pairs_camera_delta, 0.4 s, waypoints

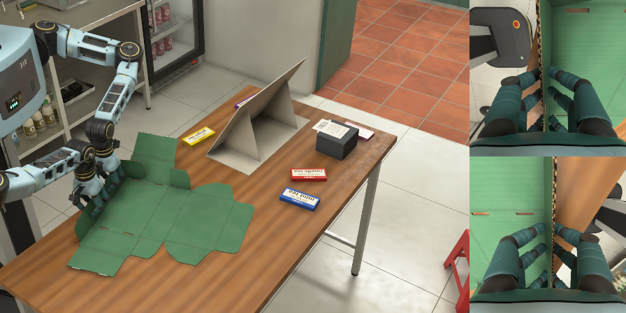R -436 161 1688, 1 79 61, -96 -16 22, 5, tips 19 -10 130, 19 11 130, -19 11 130, -19 -10 129. L -403 94 1777, 1 79 61, 96 17 -23, 0, tips 19 5 130, 19 -7 131, -19 -7 131, -19 6 130. Base. Camera 1984, 0 -79 -61

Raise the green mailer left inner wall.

R: position x=+0 y=+0 z=+0 grip=+40 thumb thumb_x=+0 thumb_y=-20 thumb_z=+1 index index_x=+0 index_y=+20 index_z=+1 middle middle_x=+0 middle_y=+20 middle_z=+1 ring ring_x=+0 ring_y=-21 ring_z=+2 | L: position x=+0 y=-1 z=+0 rotation rx=+0.0 ry=-0.1 rz=+0.0 thumb thumb_x=+0 thumb_y=-27 thumb_z=-18 index index_x=+0 index_y=+38 index_z=-33 middle middle_x=+0 middle_y=+38 middle_z=-32 ring ring_x=+0 ring_y=-38 ring_z=-33 | base forward=+0 left=+0 turn_left=+0.0
